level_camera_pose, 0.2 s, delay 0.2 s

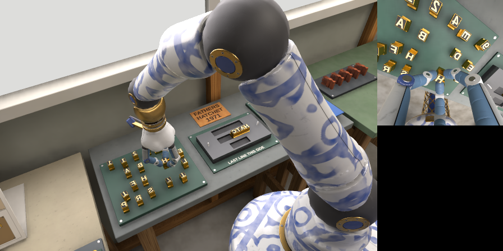R -107 604 486, 4 100 3, 89 -5 45, 16, tips 0 -15 146, 15 7 146, -14 7 146. Base. Camera 665, -4 69 72, 100 6 0
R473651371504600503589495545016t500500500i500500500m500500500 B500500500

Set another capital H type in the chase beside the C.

R492650383502600508589494545001t500507497i488494494m512494494
